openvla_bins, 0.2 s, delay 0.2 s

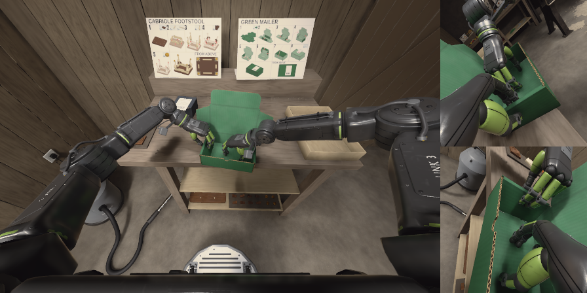R 61 44 669, 1 64 76, -85 -40 34, 55, tips 15 12 124, 24 83 126, 6 83 125, -10 40 66, -21 39 60. L -68 -6 664, 20 66 72, -97 2 26, 11, tips 15 -36 123, 23 -62 125, 6 -63 125, -10 -42 58, -22 -40 53. Base. Head 0 49. Camera 1410, 0 -66 -75

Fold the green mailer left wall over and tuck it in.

128 128 128 128 128 128 139 127 127 128 128 128 128 128 128 128 128 128 128 128 128 128 128 128 128 124 143 115 1 128 127 127 128 129 127 129 129 127 128 128 128 128 128 128 128 128 128 128 128
